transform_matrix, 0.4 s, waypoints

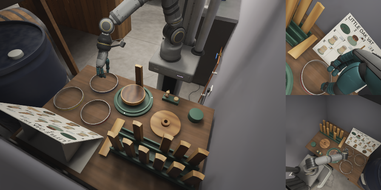R 454 -218 1023, -5 2 -100, 100 1 -5, 24, tips 13 21 105, 20 58 106, 5 58 105. Base. Camera 892 181 1557, -57 -25 -78, -42 91 2
matrix: -0.006 0.999 -0.047 0.454 1.000 0.007 0.020 -0.218 0.020 -0.047 -0.999 1.023; gripper: 0.024; thumb: 0.013 0.021 0.105; index: 0.020 0.058 0.106; middle: 0.005 0.058 0.105
base: 0.000 0.000 0.000

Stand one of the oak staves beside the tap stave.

matrix: 0.640 0.767 0.044 0.533 0.763 -0.641 0.087 -0.175 0.095 -0.022 -0.995 0.988; gripper: 0.060; thumb: 0.013 0.003 0.105; index: 0.020 0.076 0.106; middle: 0.005 0.076 0.105
